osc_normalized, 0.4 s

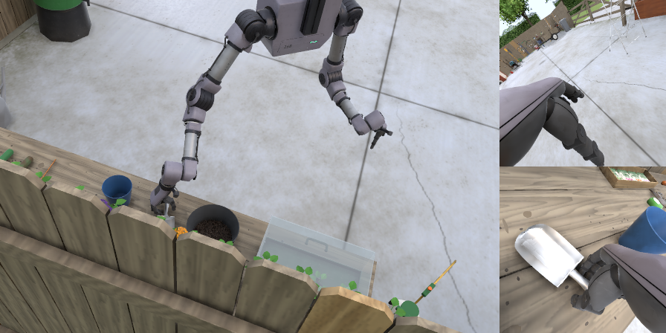R 329 -658 26, 16 34 -92, -16 -92 -37, 36, tips 15 21 124, 23 73 125, 5 73 125, -11 40 66, -27 38 59. L 330 403 104, 9 6 -99, 52 -85 0, 96, tips 15 12 123, 26 -105 124, 5 -106 125, -16 -106 122, -40 -102 103. Base. Camera 1332 -940 1596, -54 35 -77, 41 90 12

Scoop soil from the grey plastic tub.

[-0.048, -0.096, 0.071, -0.289, -0.215, -0.139, 0.11, 0.000, 0.000, 0.000, 0.000, 0.000, 0.000, 0.000, 0.006, -0.001, 0.000, 0.000, 0.000, 0.000, 0.000, 0.000, 0.000, 0.000, 0.000, 0.000, 0.000, 0.000, -1.00, 0.000, 0.000, 0.000, 0.000, 0.000, 0.000, 0.000, 0.000, 0.000, 0.000, 0.000, 0.000, 0.000, 0.000, 0.000, 0.000, 0.000, 0.000]
